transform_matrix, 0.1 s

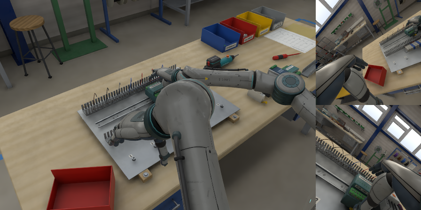R 820 -209 77, 40 -2 -92, 90 -21 39, 93, tips 15 -10 122, 21 103 119, 4 105 123, -13 105 119, -28 102 98. L 490 234 326, 0 0 -100, -100 -5 0, 93, tips 15 10 122, 21 -103 119, 4 -105 123, -13 -106 119, -28 -102 98. Camera 241 479 766, 48 -57 -67, -77 -64 0
right matrix: 0.199 0.896 0.396 0.820 0.978 -0.209 -0.017 -0.209 0.068 0.391 -0.918 0.077; gripper: 0.093; thumb: 0.015 -0.010 0.122; index: 0.021 0.103 0.119; middle: 0.004 0.105 0.123; ring: -0.013 0.105 0.119; little: -0.028 0.102 0.098
left matrix: 0.052 -0.999 0.001 0.490 -0.999 -0.052 -0.001 0.234 0.001 -0.001 -1.000 0.326; gripper: 0.093; thumb: 0.015 0.010 0.122; index: 0.021 -0.103 0.119; middle: 0.004 -0.105 0.123; ring: -0.013 -0.106 0.119; little: -0.028 -0.102 0.098

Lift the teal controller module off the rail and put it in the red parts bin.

right matrix: 0.199 0.895 0.398 0.820 0.978 -0.209 -0.017 -0.210 0.068 0.393 -0.917 0.077; thumb: 0.015 -0.011 0.122
